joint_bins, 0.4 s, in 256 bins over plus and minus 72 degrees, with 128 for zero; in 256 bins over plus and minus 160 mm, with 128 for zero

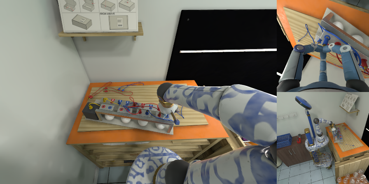R joints -54 -16 -42 140 -41 48 -35, 371 -42 1065, 27 -27 -93, 30 94 -18, 0, tips 0 -6 134, 4 3 133, -7 5 134. Torso joints 571. Base. Head -3 46. Camera 20 147 1597, 70 -4 -72, -5 -100 0

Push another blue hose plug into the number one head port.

128 129 127 129 128 126 128 0 128 128 128 128 128 128 128 128 128 128 128 128 128 128 128
